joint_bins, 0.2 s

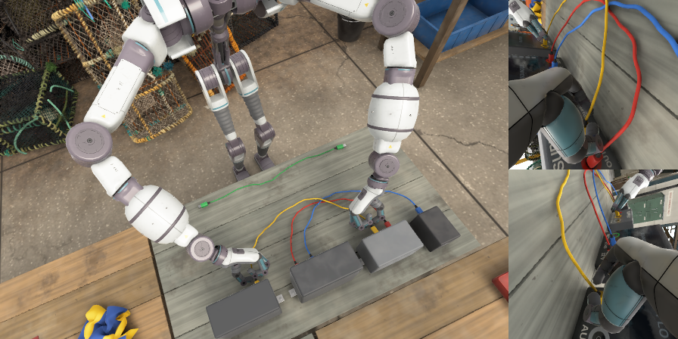R joints 102 52 -122 79 7 14 23, 836 -335 40, 67 -4 -74, 10 99 4, 7, tips 24 38 133, 26 78 135, 9 54 92. L joints 113 24 -142 75 30 7 9, 880 122 37, 68 7 -73, 11 97 20, 7, tips 24 -39 133, 26 -78 136, 9 -55 93. Torso joints 518. Base. Camera 1046 -313 1149, -47 14 -87, 47 87 -12

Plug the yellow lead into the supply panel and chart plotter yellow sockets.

128 128 128 128 128 128 128 1 128 130 128 128 126 128 128 128 128 129 128 128 129 128 127 129 2 128 127 128 129 129 128 128 128 128 128 128 128 128
